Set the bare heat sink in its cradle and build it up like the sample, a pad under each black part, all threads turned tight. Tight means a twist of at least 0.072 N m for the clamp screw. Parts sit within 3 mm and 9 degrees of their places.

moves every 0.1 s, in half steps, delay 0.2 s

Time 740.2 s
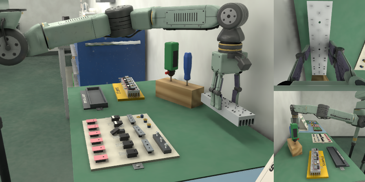C517 R561567447501600500403501474050e483510497

R411496560499500502500
R409498563
R412498561
R412498561
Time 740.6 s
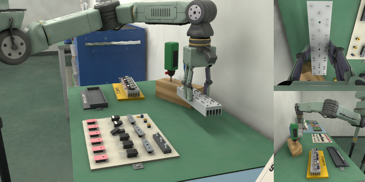C517 R542566459501600500403501474050e469507518

R412496561
R412496562
R412496561
R412498561
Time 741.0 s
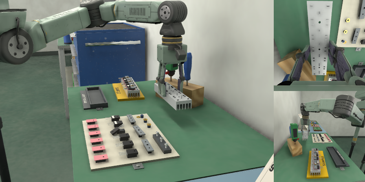C517 R523566472501600500403501474050e452505533

R412498561
R411498564
R411496564
R412496561
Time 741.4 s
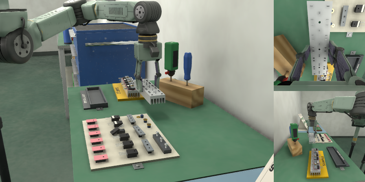C517 R505566485501600500403501474050e431505544

R410498561
R412498561
R412498562
R413498559
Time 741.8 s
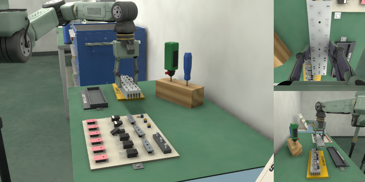C517 R485566498500600500403500474050e407507549

R412500561
R418504559
R432516548
R451530533
